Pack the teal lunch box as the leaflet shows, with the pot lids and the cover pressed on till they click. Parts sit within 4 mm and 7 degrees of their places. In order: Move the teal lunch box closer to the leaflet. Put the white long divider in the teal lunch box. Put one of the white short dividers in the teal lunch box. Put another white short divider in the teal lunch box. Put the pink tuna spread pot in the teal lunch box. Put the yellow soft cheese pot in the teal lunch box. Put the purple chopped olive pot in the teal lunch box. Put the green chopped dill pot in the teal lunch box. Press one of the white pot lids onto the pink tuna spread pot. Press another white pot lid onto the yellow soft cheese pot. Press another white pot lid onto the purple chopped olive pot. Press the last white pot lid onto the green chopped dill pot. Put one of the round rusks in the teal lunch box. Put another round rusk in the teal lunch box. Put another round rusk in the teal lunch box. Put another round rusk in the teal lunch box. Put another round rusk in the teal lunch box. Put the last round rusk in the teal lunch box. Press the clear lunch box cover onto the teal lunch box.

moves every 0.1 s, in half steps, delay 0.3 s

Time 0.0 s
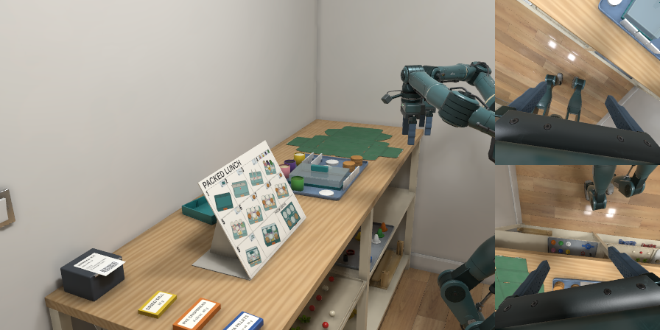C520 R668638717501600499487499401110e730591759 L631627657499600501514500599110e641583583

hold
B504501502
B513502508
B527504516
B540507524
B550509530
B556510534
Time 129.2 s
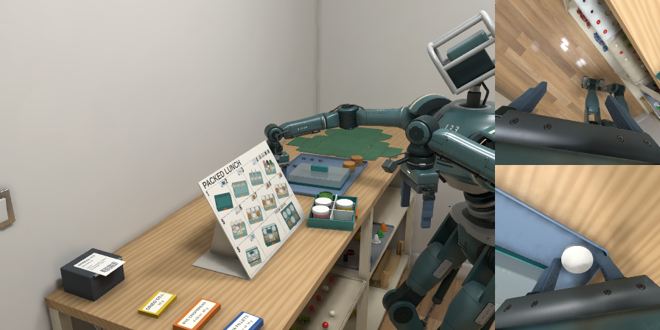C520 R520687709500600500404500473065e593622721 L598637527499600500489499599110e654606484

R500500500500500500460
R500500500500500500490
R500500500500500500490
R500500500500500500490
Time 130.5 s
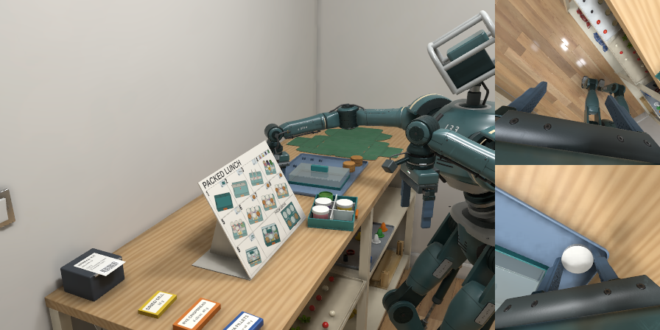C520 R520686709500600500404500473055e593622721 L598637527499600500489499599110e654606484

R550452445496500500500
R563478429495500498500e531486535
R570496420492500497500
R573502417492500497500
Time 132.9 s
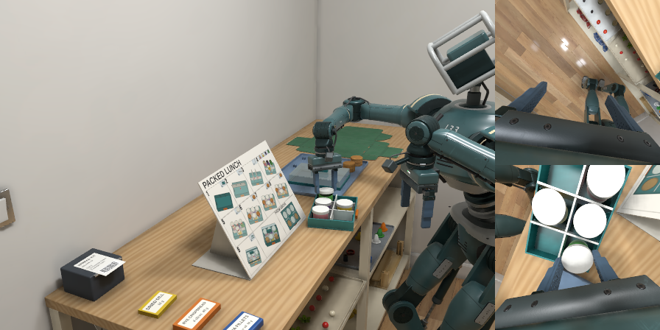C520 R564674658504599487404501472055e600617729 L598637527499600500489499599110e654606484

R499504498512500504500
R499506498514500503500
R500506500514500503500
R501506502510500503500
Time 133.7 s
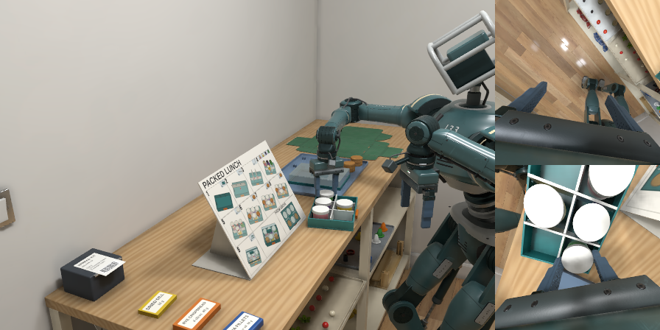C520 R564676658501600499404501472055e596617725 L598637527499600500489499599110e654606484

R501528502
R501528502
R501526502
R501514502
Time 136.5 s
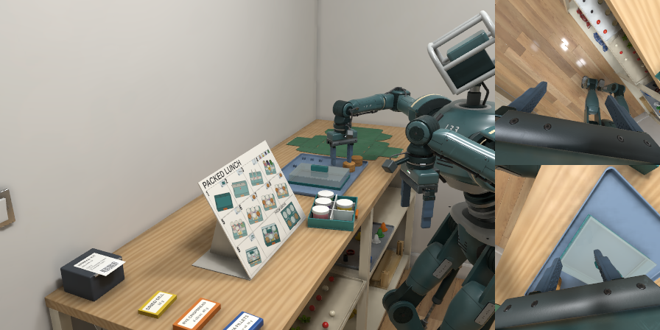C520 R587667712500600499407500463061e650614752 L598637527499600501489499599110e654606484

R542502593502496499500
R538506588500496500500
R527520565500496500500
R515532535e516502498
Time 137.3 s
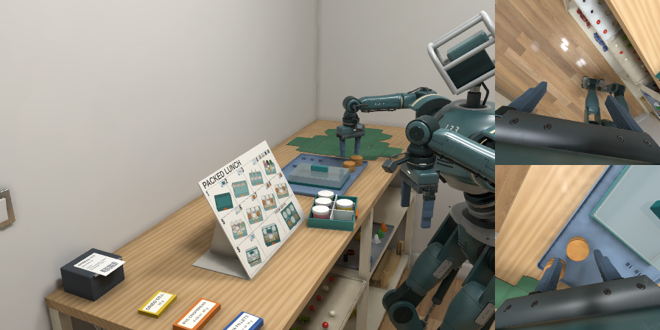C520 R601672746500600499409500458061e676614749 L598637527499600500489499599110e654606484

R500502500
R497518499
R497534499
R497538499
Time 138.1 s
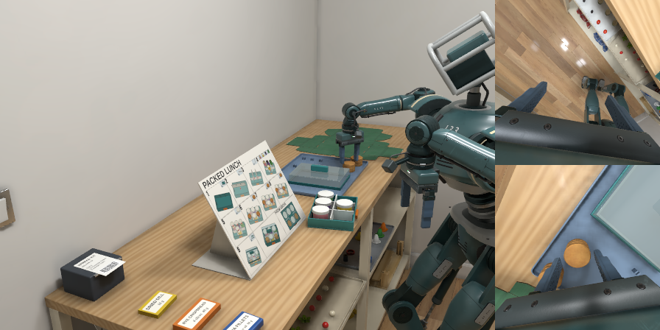C520 R601678746500600500409500458061e675614749 L598637527499600500489499599110e654606484

R500500500500500500488
hold
hold
hold
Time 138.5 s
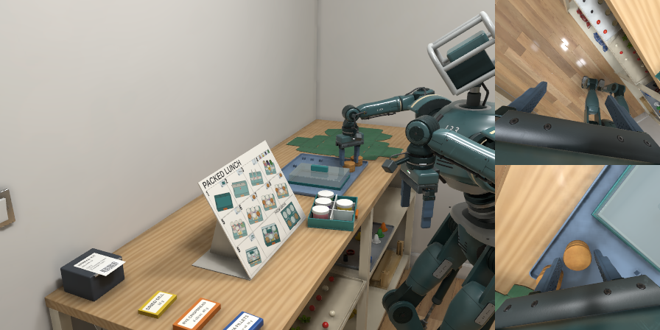C520 R601680746500600500409500458061e675614749 L598637527499600500489499599110e654606484

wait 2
R500474500
R499446496e504504500
R488430479e488508502
R474432459
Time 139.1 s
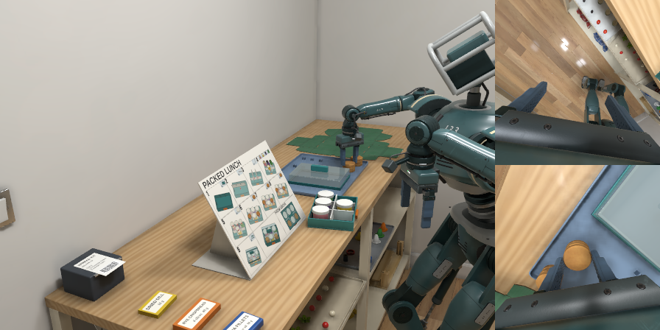C520 R601680746500600500409500458051e675614749 L598637527499600500489499599110e654606484

R459458432
R447486411
R443500400500498500500
R447502400
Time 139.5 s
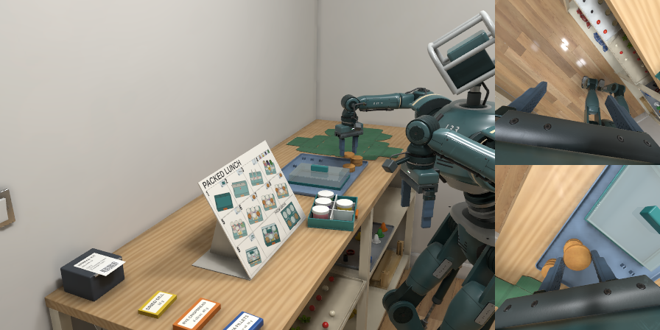C520 R598667742500600500409500458051e672615750 L598636527499600500489500599110e654606484

R455500397
R461500393498500501500
R467500391
R473500390499498503500
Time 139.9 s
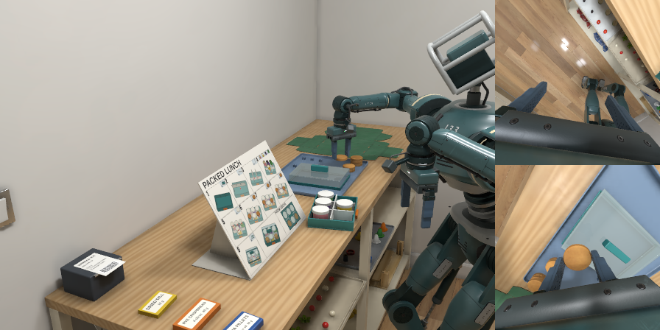C520 R588665724500600501410501457051e655614752 L598637527499600500489500599110e654606484

R480500390e406496473 Le500502500
R483500387e403490464
R485500388e403492458
R489502387
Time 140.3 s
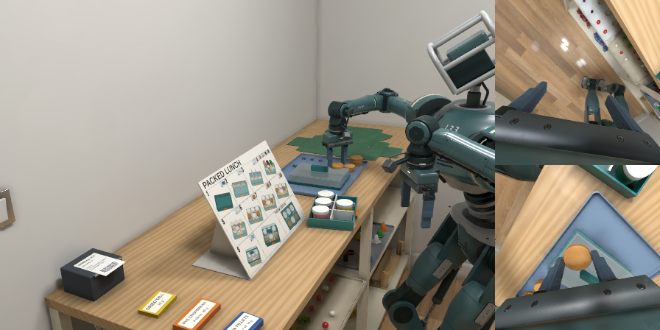C520 R581665702501600501410501457051e635614749 L598637527499600500489500599110e654606484

R491500386498498501500
R490500384
R491500386
R492500388
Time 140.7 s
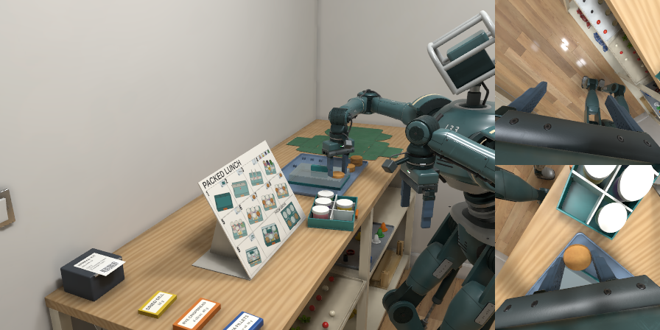C520 R577665675500600501410501456051e613613740 L598637527499600500489500599110e654606484

R492500388e430496411
R491500386498498501500e437490402
R492500388
R494504393
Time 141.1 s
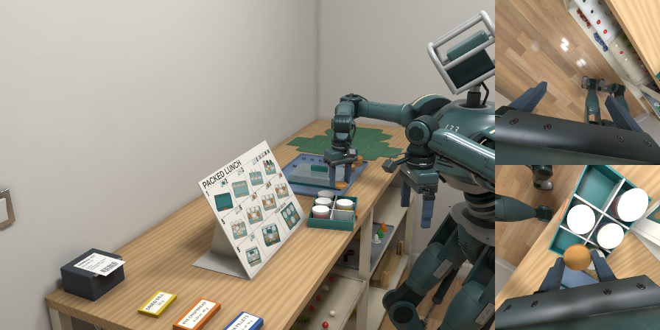C520 R575665650500600501410501456051e594613722 L598637527499600500489500599110e654606484

R494522423498500501500
R496538456
R498528484
R499510496
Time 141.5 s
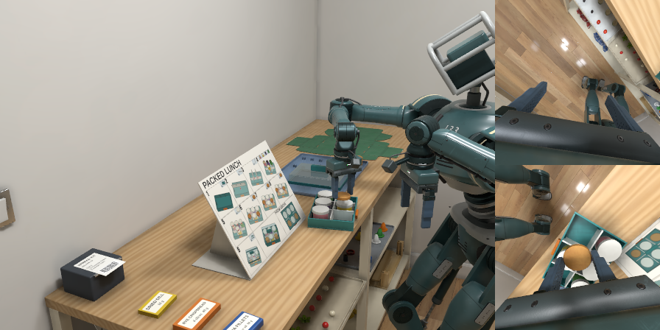C520 R574665629500600501411501455051e582612700 L598637527499600500489500599110e654606484

hold
hold
R501516502
R501532504
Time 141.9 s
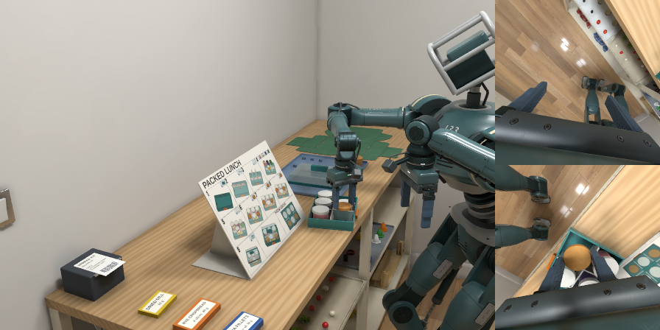C520 R573671621500600500411500455051e580614695 L598637528499600500489500599110e654606484

R500534504
R498526501
R500520500
R500516500
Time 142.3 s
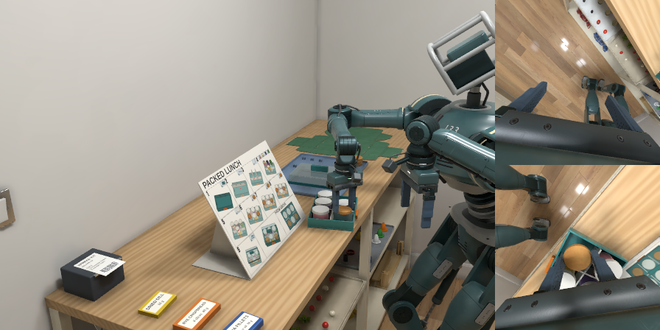C520 R573675621500600500411500455051e580616695 L598637527499600500489499599110e654606484

R499510503
R497506503
R499508503
R501512502
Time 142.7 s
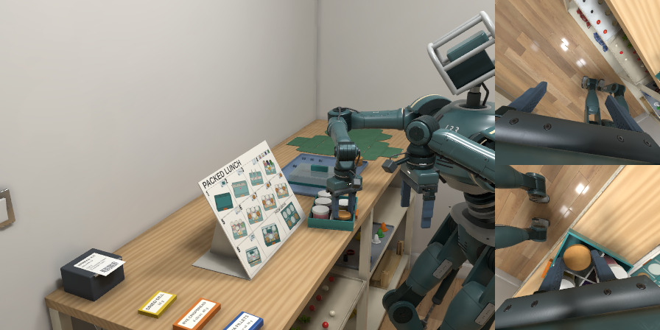C520 R573679621500600500411500455051e580619695 L598637527499600500489499599110e654606484

R502518499
R501522497
R499522498
R500520500
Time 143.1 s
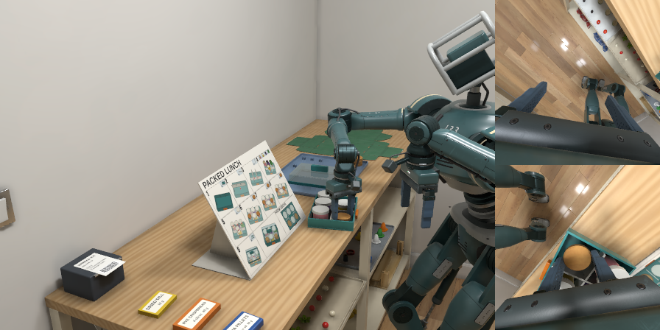C520 R573681622500600500411500455051e580620696 L598637527499600500489499599110e654606484

R502514499
hold
hold
hold
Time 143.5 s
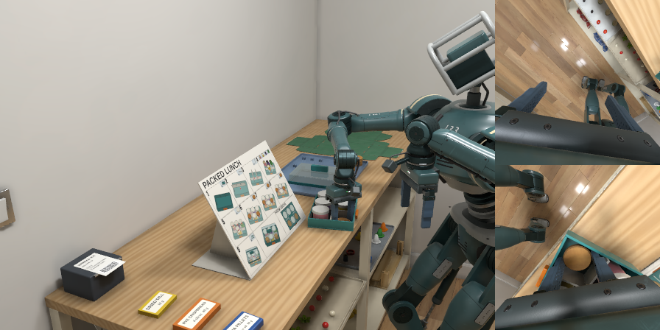C520 R573686621500600500411500455051e580622695 L598637527499600500489499599110e654606484

R500502500500500500503
hold
R500494500
R500480500
R500458500
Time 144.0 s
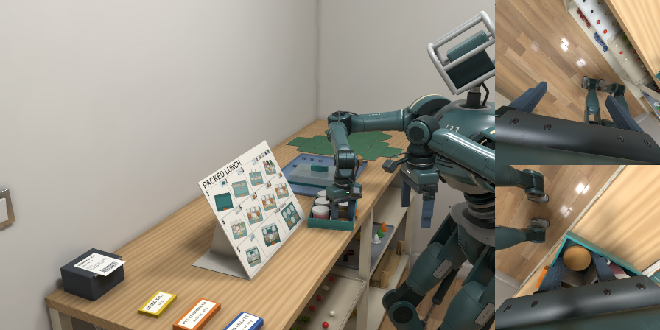C520 R573686621500600500411501455052e580622695 L598637527499600500489499599110e654606484

R500440500
R501430513
R501428536
R504446567
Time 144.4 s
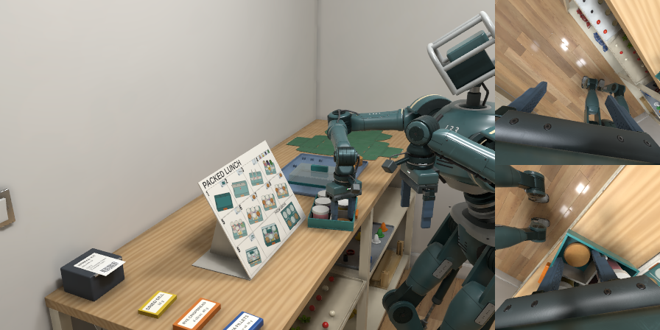C520 R573681621500600500411500455054e580620695 L598637527499600500489499599110e654606484

R506474594
R507494609500500500507
R506500611e561494599
R506502611502498499500
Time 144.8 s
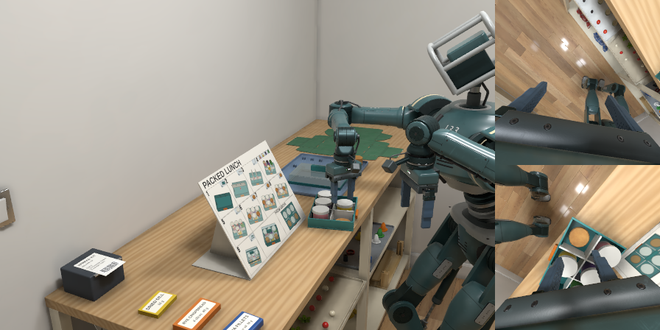C520 R573668629500600500411500455054e583613703 L598637527499600501489499599110e654606484

R507502613
R507502613
R507500613
R507500613
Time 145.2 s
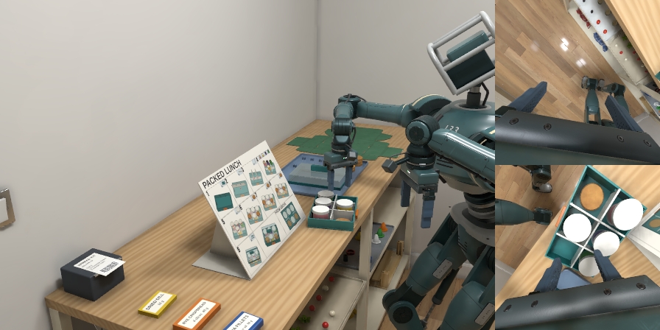C520 R575667652500600500411499455061e595613724 L598637527499600501489499599110e654606484

R507500613
R506500611
R506500611501500497500
R510500612
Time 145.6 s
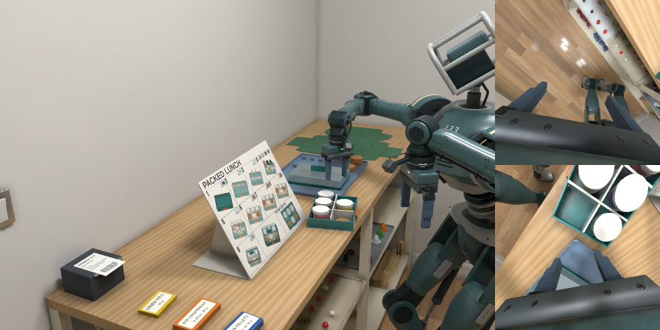C520 R576667673500600499411499454061e615614741 L598637527499600501489499599110e654606484

R515500612502500499500
R518500611
R524500609502500499500
R533500605
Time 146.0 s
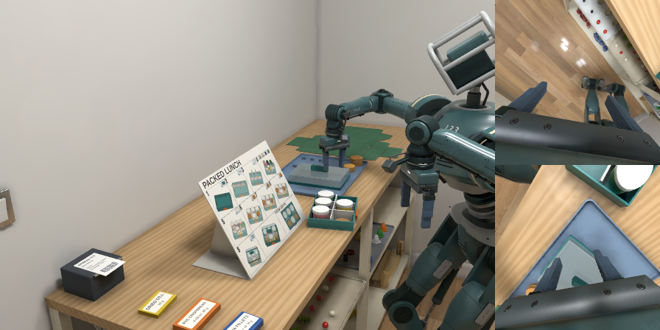C520 R577667700500600499411500454061e634614749 L598637527499600501489499599110e654606484

R541500602e578504502 Le500498500
R550500599502498499500
R559500593
R566500590
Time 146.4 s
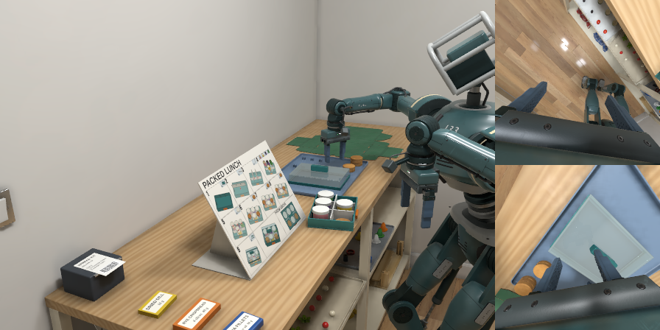C520 R583667724500600500411500454061e652614752 L598637527499600501489499599110e654606484

R571500584499500498500e576502486
R574500581e571504484
R575500580e564506478
R565510569
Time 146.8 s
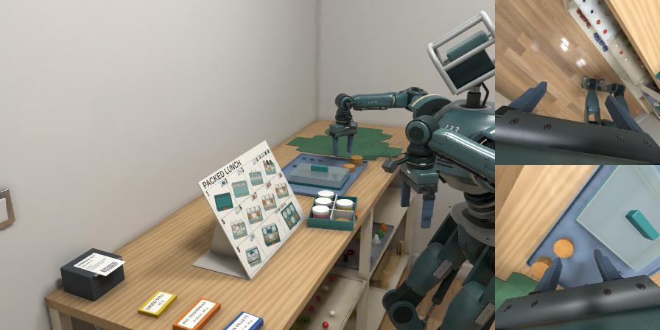C520 R595667744499600500412500453061e669614750 L598637527499600500489499599110e654606484

R543530546
R522532524
R507516508
R501504502
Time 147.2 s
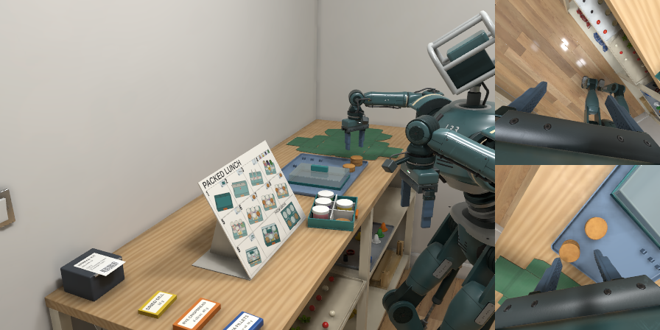C520 R610668761500600499412499453061e683615746 L598636527499600500489499599110e654606484

hold
hold
R497518499
R496534500
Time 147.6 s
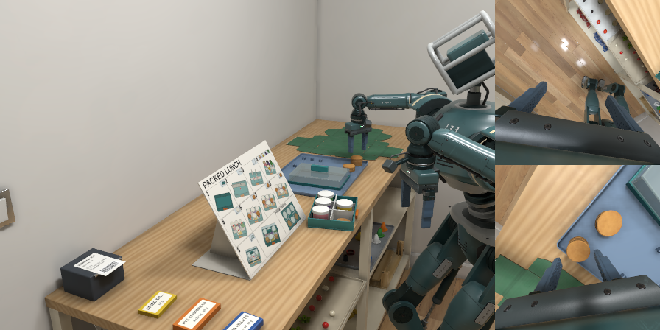C520 R613672764500600500412500453061e685615746 L598637527499600500489499599110e654606484

R496538501e496504501
R499532503e498506501
R500518500e500504500
R500506500e502500499
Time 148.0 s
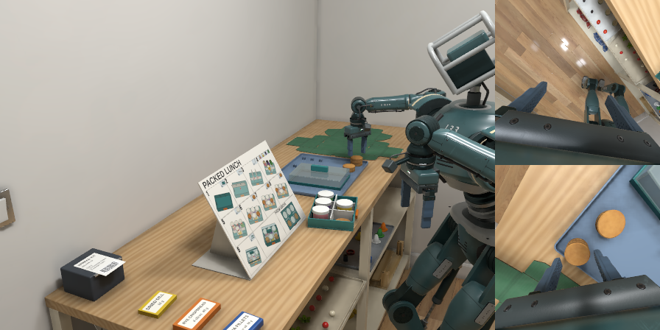C520 R612677764500600500412500453061e684615746 L598637527499600500489499599110e654606484

Re502500499
R500500500500500500488
hold
hold
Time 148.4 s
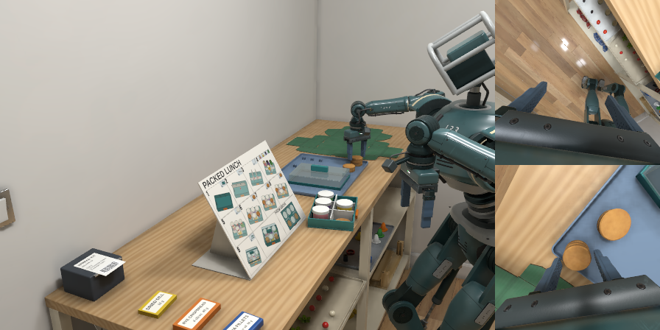C520 R612680764500600500412500453061e684616746 L598636527499600500489499599110e654606484

hold
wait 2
R500474500
R499448496
R487432482e491498504
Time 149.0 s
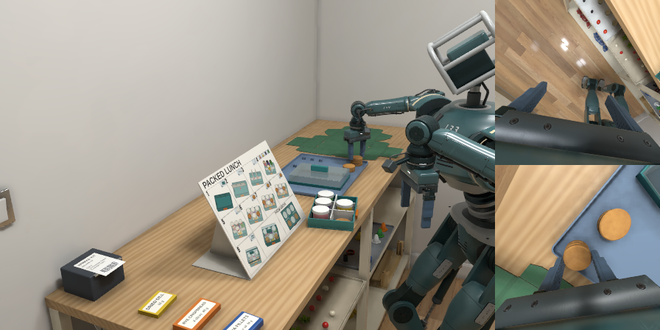C520 R612680764500600500412500453051e684616746 L598637527499600500489499599110e654606484

R469432463e478498510
R449456440e458500514
R436486422e445500519
R427500414e432498519
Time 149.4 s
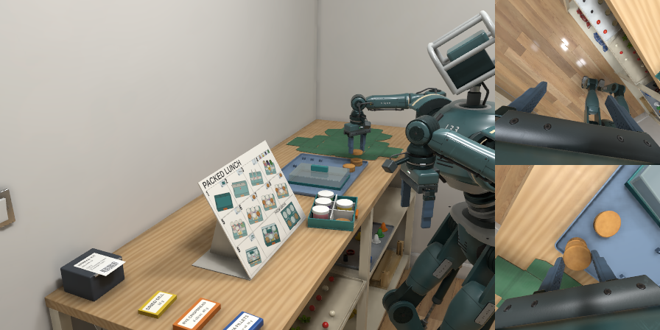C520 R611671762500600500412500453051e684615746 L598636527499600500489499599110e654606484

R426502413e424498518
R428500412501500502500
R427500410
R428500412
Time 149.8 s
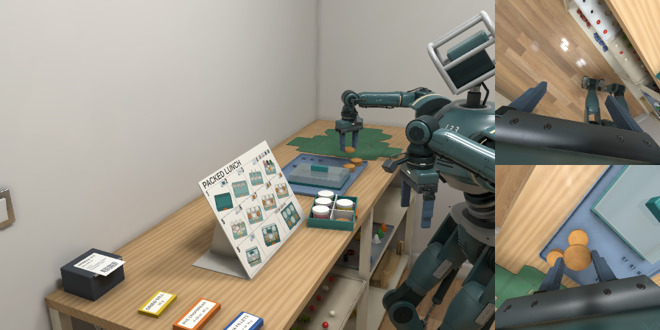C520 R600665749500600500412500453051e673615750 L598637527499600500489500599110e654606484

R428500412
R430500411
R433500408
R442500404
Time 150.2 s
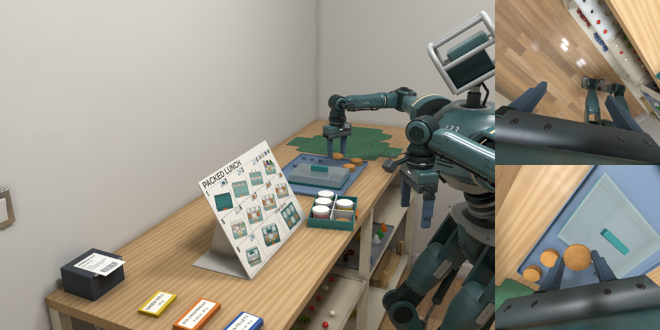C520 R583665728500600501412500453051e653614752 L598637527499600500489500599110e654606484

R453500398499500503500e410496472
R470500394e420492469 Le502498499
R488500389
R509500389498502501500
